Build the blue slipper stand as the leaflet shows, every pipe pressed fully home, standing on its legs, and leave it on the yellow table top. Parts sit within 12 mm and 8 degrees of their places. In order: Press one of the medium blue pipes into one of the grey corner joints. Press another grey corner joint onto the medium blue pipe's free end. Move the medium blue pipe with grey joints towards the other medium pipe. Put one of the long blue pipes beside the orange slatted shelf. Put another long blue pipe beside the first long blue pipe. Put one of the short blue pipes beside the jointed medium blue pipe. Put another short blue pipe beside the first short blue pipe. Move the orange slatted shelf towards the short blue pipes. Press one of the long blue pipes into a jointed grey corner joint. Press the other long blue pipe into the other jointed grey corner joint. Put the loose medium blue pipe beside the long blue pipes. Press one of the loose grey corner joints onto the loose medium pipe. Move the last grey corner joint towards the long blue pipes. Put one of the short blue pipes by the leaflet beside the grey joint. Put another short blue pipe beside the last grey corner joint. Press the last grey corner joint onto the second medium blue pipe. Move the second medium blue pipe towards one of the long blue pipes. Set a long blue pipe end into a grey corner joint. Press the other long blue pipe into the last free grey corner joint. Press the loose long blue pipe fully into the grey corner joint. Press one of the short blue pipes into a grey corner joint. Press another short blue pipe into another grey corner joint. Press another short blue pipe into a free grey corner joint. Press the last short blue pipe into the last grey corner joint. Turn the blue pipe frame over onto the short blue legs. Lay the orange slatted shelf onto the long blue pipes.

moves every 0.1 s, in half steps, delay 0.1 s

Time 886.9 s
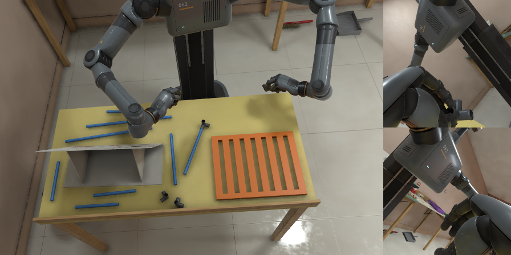C560 R466769442538576553544435562029t517524623i526570625m506570624r487540567e393743473 L573789465449582525574557463007t517465623i525440625m506445624r486457556e617714511

R483492525499466501500
R486494522499470501500e509488484
R490496515500480503500e502480486
R495496509501488501500e499478489
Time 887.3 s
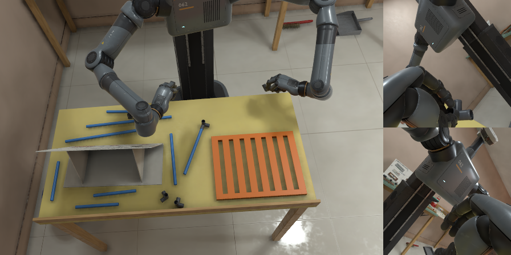C560 R462768447526577559531436570029t517524623i526570625m506570624r487540567e395741470 L573789465449582525574557463007t517465623i525440625m506445624r486457556e617714511

R497498503500494500500e500488494 Lt503483495i499511496
Re500494497
hold
hold
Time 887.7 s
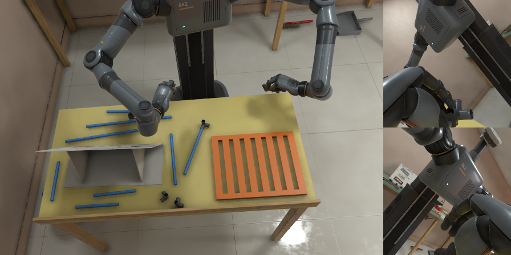C560 R462768447524577559529436571029t517524623i526570625m506570624r487540567e395739469 L573789465449582525574557463007t518466624i525440624m506445624r486457556e617714511

hold
hold
hold
B495500500
